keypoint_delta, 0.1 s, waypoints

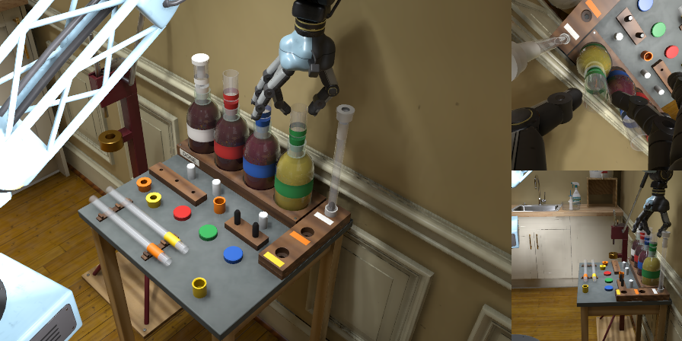R 106 629 993, -4 100 0, -100 -4 -2, 35, tips 0 -30 175, 30 96 176, 0 29 178, -30 95 176. Camera 935, 1 63 77, 100 -1 0

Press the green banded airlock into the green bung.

R492462500521501500480500501t500489501i500519489m500509500r500518490
